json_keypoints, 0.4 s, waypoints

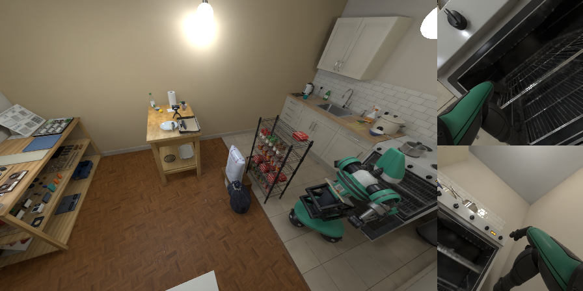R 492 -157 659, 94 25 -24, 23 6 97, 96, tips 15 -12 123, 24 105 124, 7 106 125, -10 40 67, -22 39 59. L 794 355 606, 49 13 -87, -84 -22 -50, 96, tips 16 12 123, 21 -106 124, 4 -106 125, -12 -107 121, -28 -104 102. Base. Camera -1372 -790 1978, 8 77 -63, 100 -6 5
{"right": {"points": [379.1, -186.3, 687.5, 478.7, -160.5, 602.7, 505.1, -153.2, 715.5], "thumb": [14.6, -12.1, 122.9], "index": [24.1, 105.4, 124.4], "middle": [6.5, 106.1, 125.5], "ring": [-10.1, 39.6, 66.6], "little": [-21.7, 39.0, 59.2]}, "left": {"points": [735.8, 339.4, 710.0, 745.5, 342.0, 577.1, 842.6, 367.1, 635.3], "thumb": [15.5, 12.3, 122.6], "index": [21.1, -106.0, 124.1], "middle": [3.7, -106.1, 125.4], "ring": [-12.2, -106.5, 121.4], "little": [-28.4, -104.2, 102.3]}, "base": [0.0, 0.0, 0.000]}

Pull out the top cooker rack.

{"right": {"points": [379.2, -186.3, 687.4, 478.8, -160.5, 602.6, 505.3, -153.2, 715.3], "thumb": [14.7, -12.3, 122.9], "index": [24.0, 105.5, 124.6], "middle": [6.4, 106.3, 125.4], "little": [-21.2, 39.4, 58.9]}, "left": {"points": [816.8, 360.4, 678.4, 826.4, 362.9, 545.5, 923.6, 388.1, 603.6], "index": [21.0, -106.1, 124.3], "middle": [3.5, -106.5, 125.2], "ring": [-12.2, -106.7, 121.4], "little": [-28.2, -103.8, 102.4]}, "base": [0.1, 0.0, 0.000]}
